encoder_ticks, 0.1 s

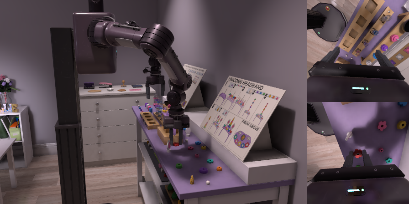R joints 82 58 -121 109 -55 -15 -127, 373 -271 67, 0 0 -100, 100 -10 0, 27. L joints 105 52 -125 121 -66 -3 96, 384 217 182, 0 0 -100, 86 51 0, 110. Torso joints 843. Base. Camera 57 -1337 514, 19 95 -23, 98 -20 -1
2986,2709,673,3285,1421,1873,598,27,3247,2636,626,3422,1301,2013,3141,110,843,0,0,2048

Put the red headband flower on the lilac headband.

3022,2664,709,3331,1348,1886,730,0,3247,2636,627,3423,1301,2014,3141,110,843,0,0,2048
